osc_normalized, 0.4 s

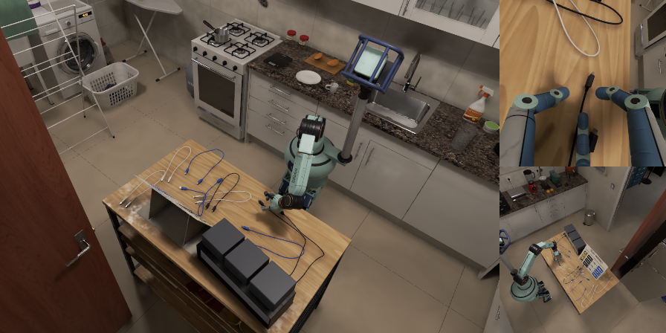R 470 55 64, -13 -63 -77, -97 23 -3, 46, tips 0 -31 146, 26 15 146, -26 16 146. Base. Camera 1502 633 1574, -57 -40 -72, -62 78 6

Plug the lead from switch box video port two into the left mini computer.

[-0.034, -0.034, -0.064, -0.047, 0.015, -0.035, 0.36, 0.000, 0.000, 0.000, 0.000, 0.000, 0.000, 0.000, 0.000, 0.000, 0.000, 0.000, 0.000]
